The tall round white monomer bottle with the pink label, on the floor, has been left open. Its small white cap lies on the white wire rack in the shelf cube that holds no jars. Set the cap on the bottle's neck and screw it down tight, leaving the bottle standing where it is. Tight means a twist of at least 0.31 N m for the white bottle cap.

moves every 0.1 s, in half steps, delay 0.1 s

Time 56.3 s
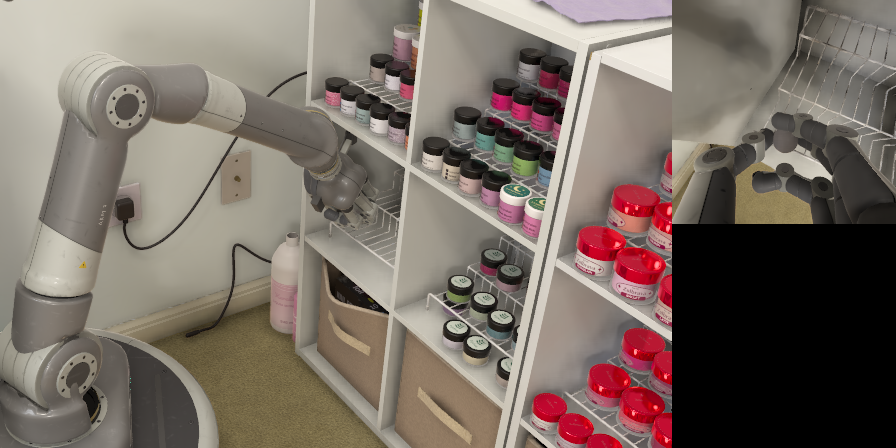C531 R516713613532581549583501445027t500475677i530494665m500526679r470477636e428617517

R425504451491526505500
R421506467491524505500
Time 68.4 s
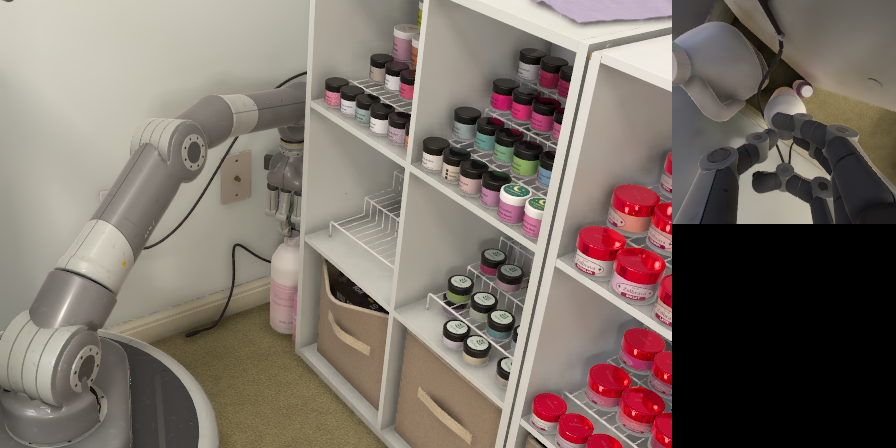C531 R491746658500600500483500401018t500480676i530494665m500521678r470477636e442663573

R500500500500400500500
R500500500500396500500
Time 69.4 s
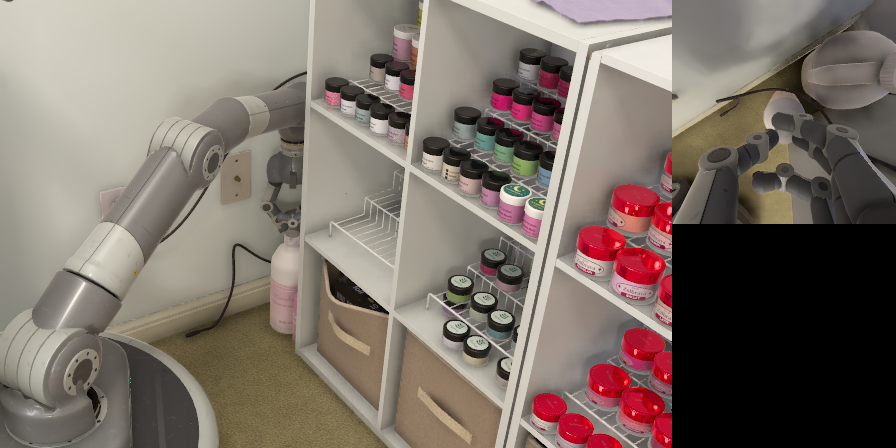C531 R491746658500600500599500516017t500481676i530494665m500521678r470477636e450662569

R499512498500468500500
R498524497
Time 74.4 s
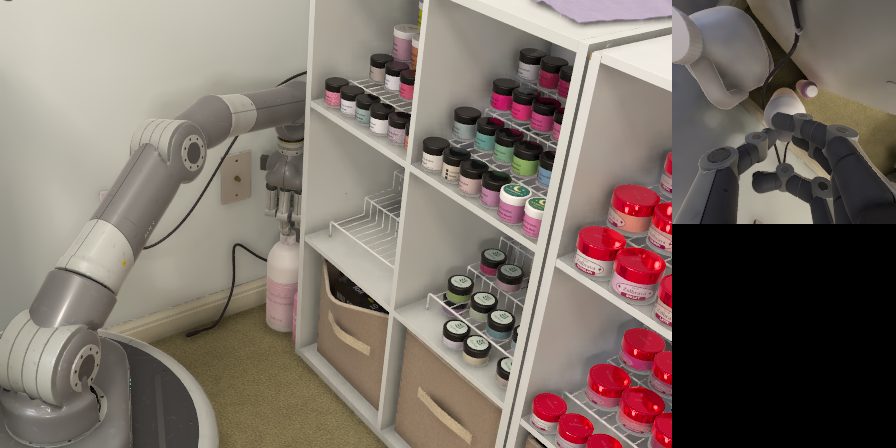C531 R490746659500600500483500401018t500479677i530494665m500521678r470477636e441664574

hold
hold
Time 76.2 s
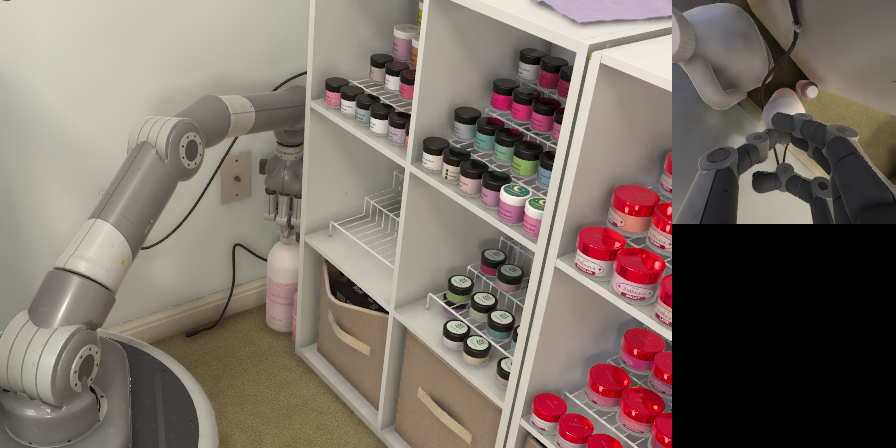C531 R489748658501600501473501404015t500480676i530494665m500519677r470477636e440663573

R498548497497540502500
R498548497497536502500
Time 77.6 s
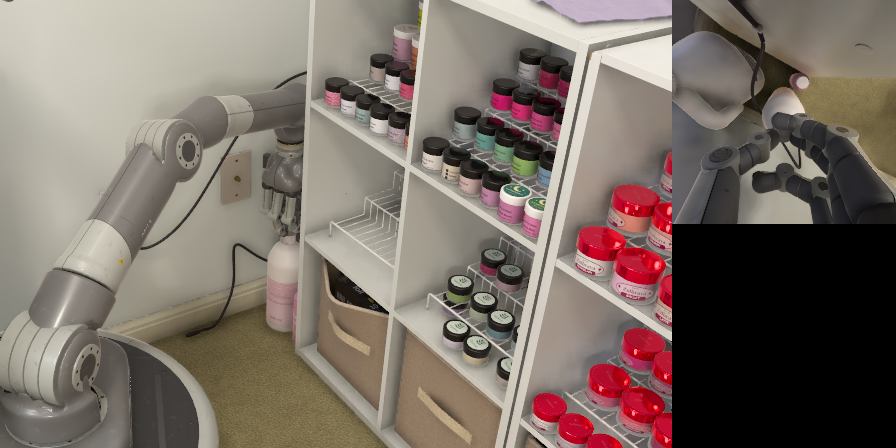C531 R489746659500600500449500414012t500483675i530494665m500519678r470477636e439663574

R487456489502478492500t500499500m500502500
R484480484501470490500t500499501m500498500
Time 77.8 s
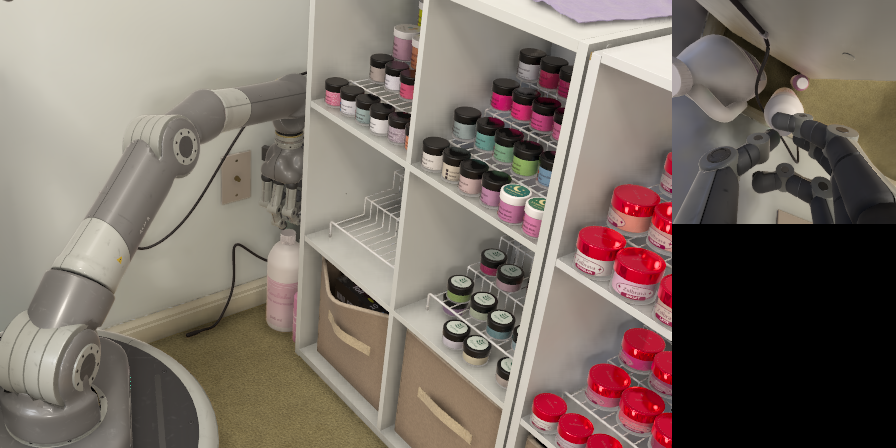C531 R488739658503600501454502411018t500482675i530494665m500524678r470477636e436658572

R483492482500466488500t500499501
R483494482502464487500m500497500
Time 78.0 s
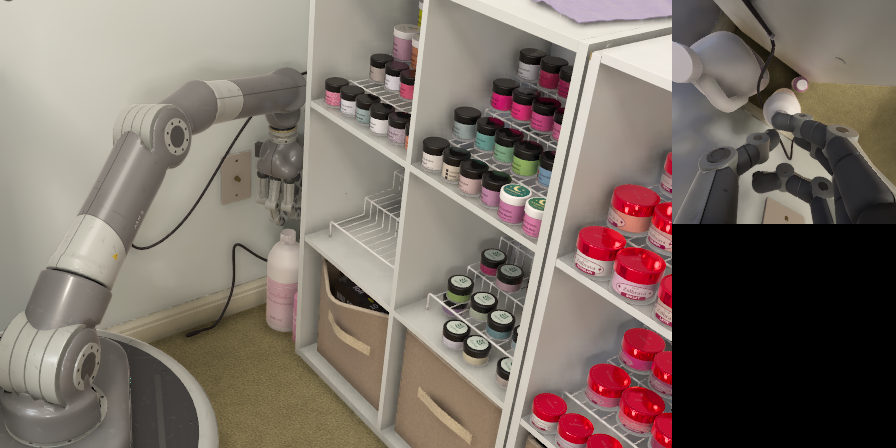C531 R486738656507600502466504406017t500482675i530494665m500523678r470477636e433653569

R482494481502464487500
R480494482502466487500m500499500
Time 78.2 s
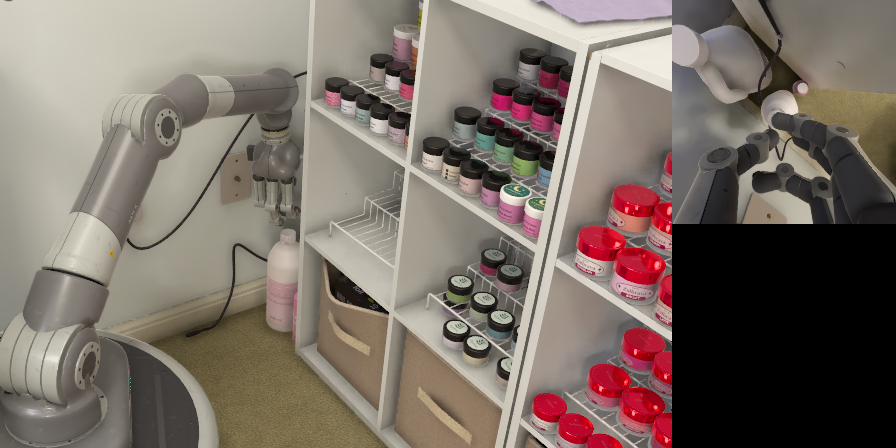C531 R485737654511599504480506402016t500481676i530494665m500521678r470477636e430647566

R480496482499466487500
R482494481499466487500
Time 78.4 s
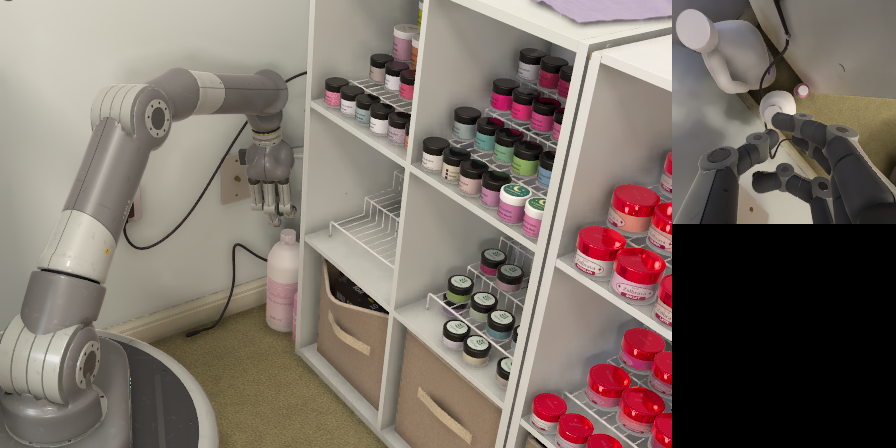C531 R482737652515599506493507401016t500481676i530494665m500521678r470477636e427643562

R483496482502466487500
R483494482502466487500e489464462
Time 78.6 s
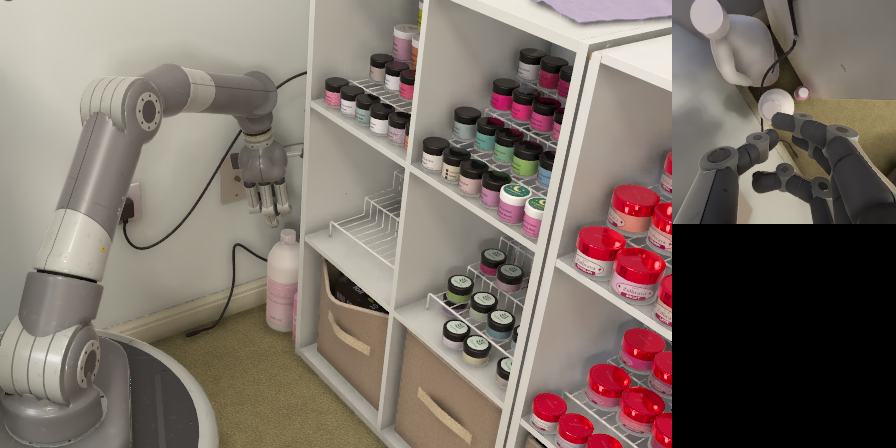C531 R481736650520598509507507401016t500481676i530494665m500521678r470477636e424638559

R482496481502466487500
R483494480502466487500
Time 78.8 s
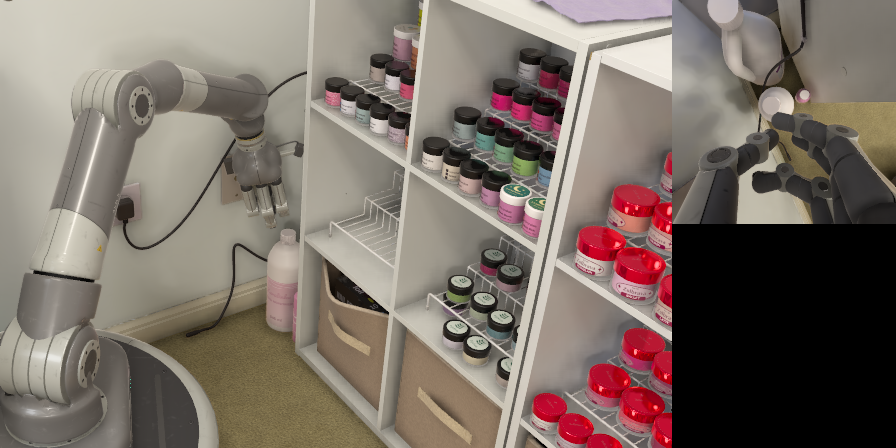C531 R479736648523597512521508402016t500481676i530494665m500521678r470477636e424634554

R480496482500464488500
R482496481500466488500
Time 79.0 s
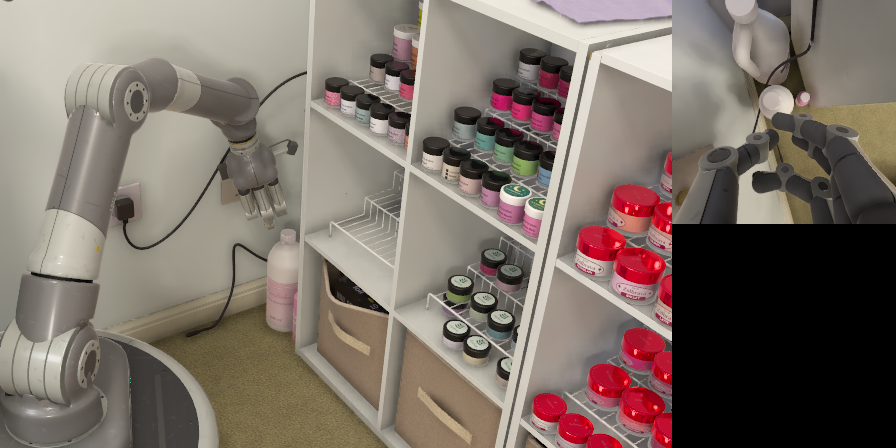C531 R477735646526595516534507406016t500481676i530494665m500521678r470477636e422631550

R483496480502466487500
R483494482502466487500
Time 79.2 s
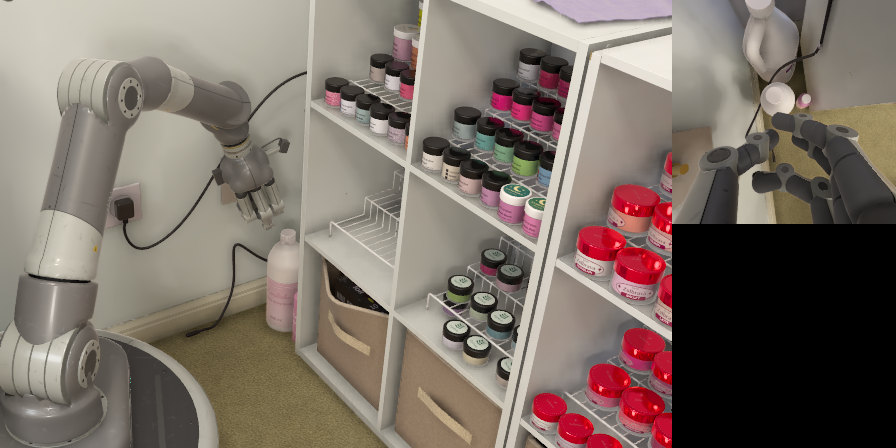C531 R475734644528594520547505412016t500481676i530494665m500521678r470477636e421628546

R484494481500466488500
R485496483500470488500
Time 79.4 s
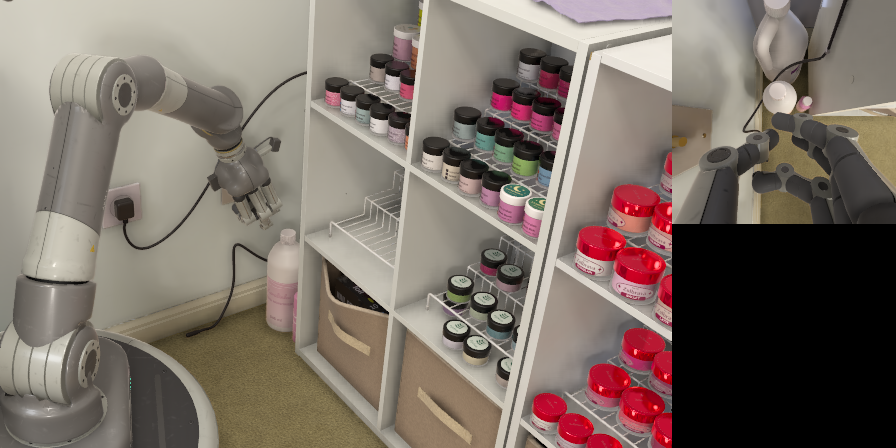C531 R473734643529592525558503419016t500481676i530494665m500521678r470477636e420625542

R488496488500478493500
R493498492500486496500
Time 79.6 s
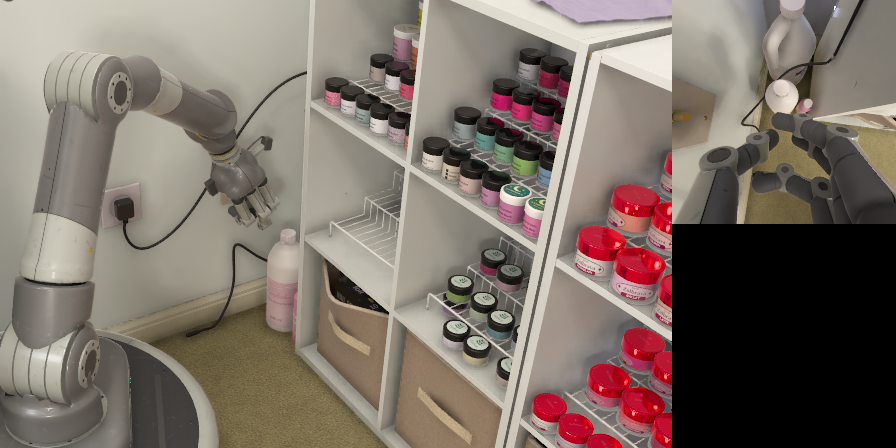C531 R471733641530591528567501426016t500481676i530494665m500521678r470477636e419624539

R499500494501494497500
hold
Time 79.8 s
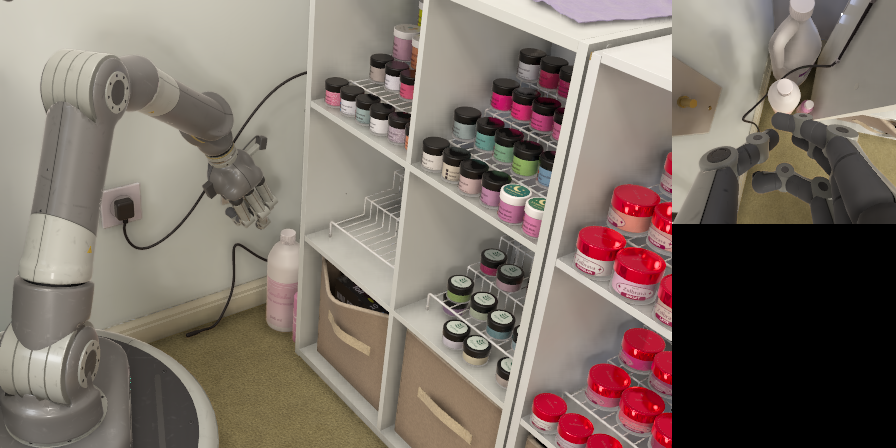C531 R471733640530591529570500428016t500481676i530494665m500521678r470477636e419623538

R500500500
hold
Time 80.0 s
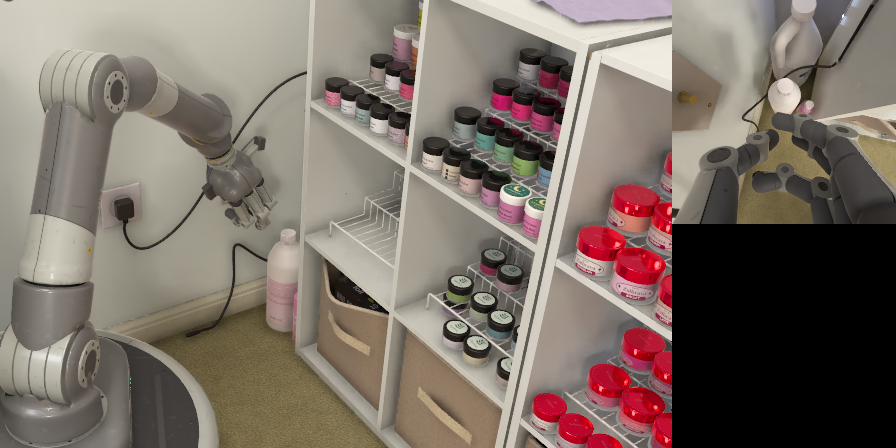C531 R471733640530590530570500429016t500481676i530494665m500521678r470477636e419623538

Rt500488500m500510500
Rt500481501m500512501
Rt500481501m500512501
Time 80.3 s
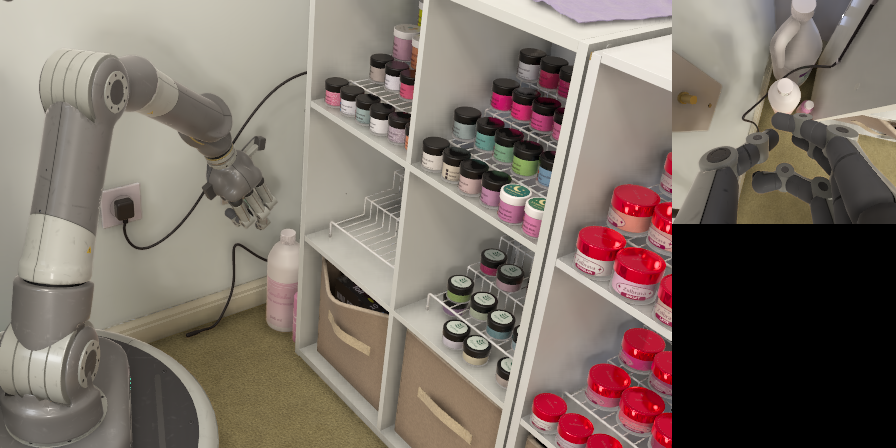C531 R471733640530590530570500429025t500477676i530494665m500525678r470477636e419623538

Rt500480500m500512500
Rt500480499m500512500
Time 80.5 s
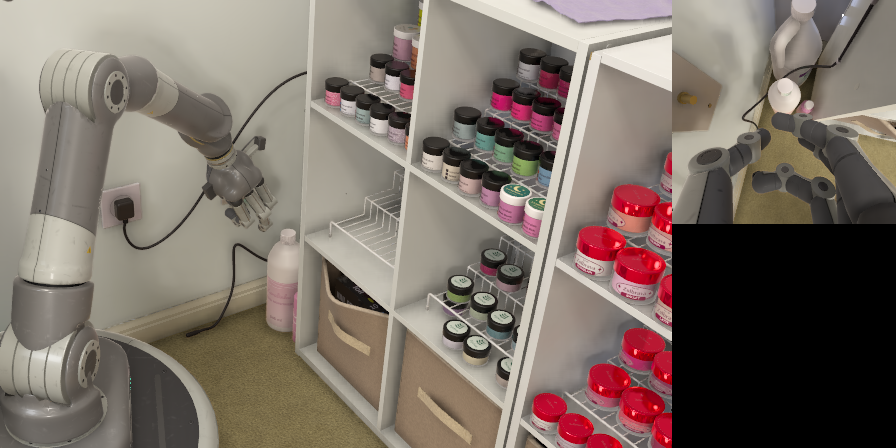C531 R471733640530590530570500429040t500467677i530494665m500531679r470477636e419623538

Rm500512500
Rm500512499
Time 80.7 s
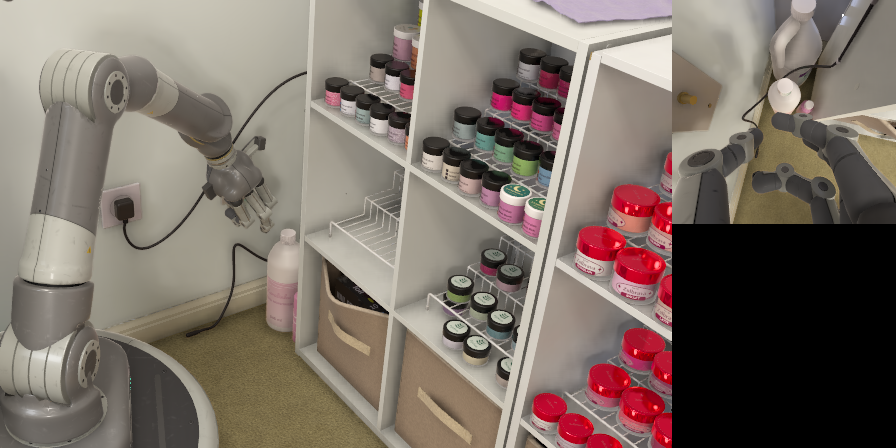C531 R471733640530590530570500429063t500454676i530494665m500540679r470477636e419623538

Rm500509499
hold
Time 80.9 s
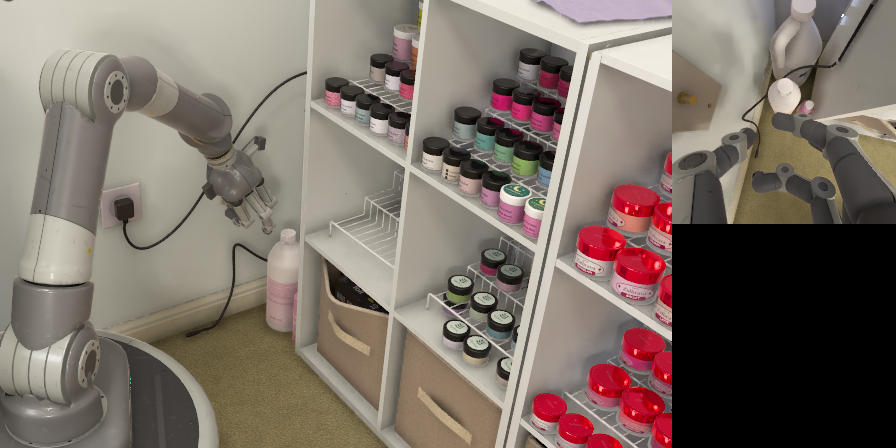C531 R471733640530590530570500429075t500448676i530494665m500546678r470477636e419623538

hold
hold
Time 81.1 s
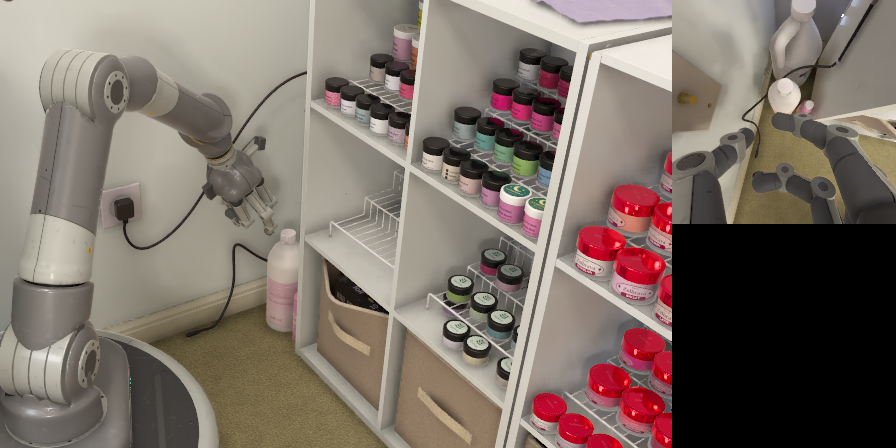C531 R471733640530590530570500429079t500447676i530494665m500550678r470477636e419623538

hold
hold
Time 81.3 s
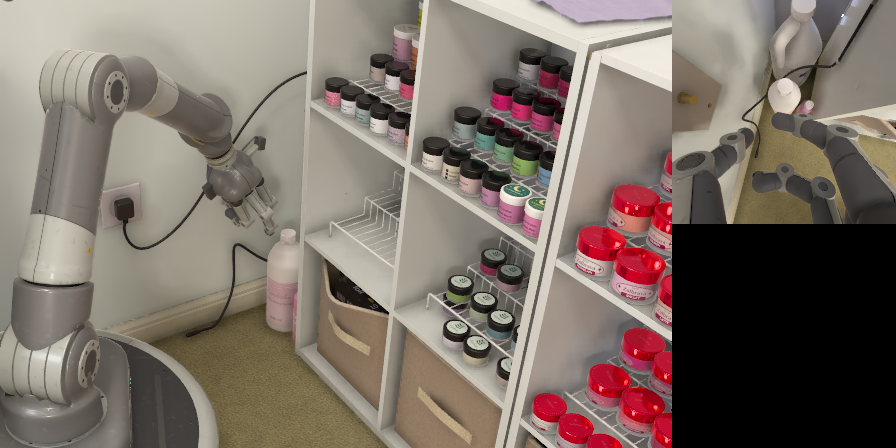C531 R471733640530590530570500429079t500447676i530494665m500550678r470477636e419623538

hold
hold
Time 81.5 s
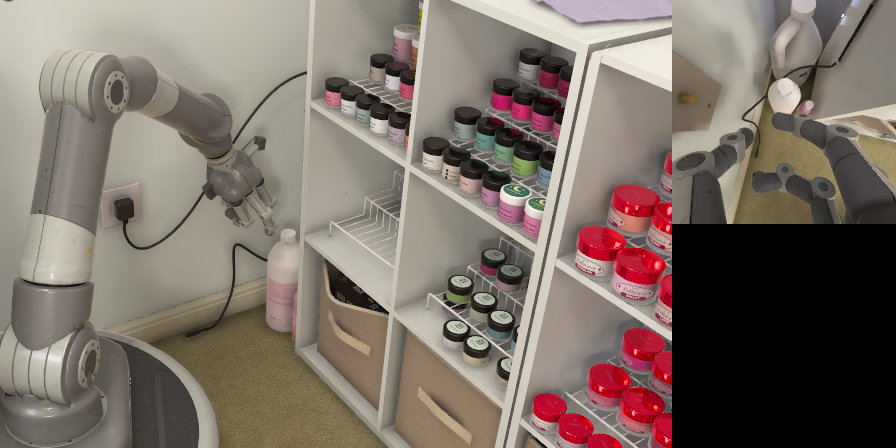C531 R471733640530590530570500429080t500447676i530494665m500550678r470477636e419623538

hold
hold
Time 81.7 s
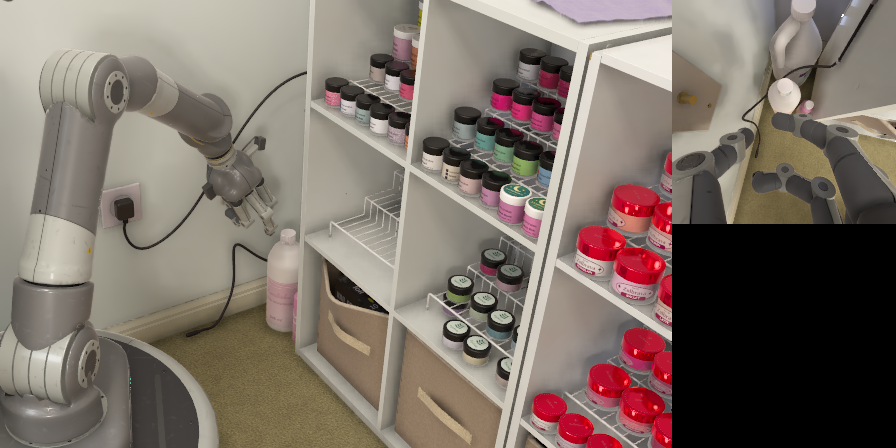C531 R471733640530590530570500429080t500447676i530494665m500550678r470477636e419623538

hold
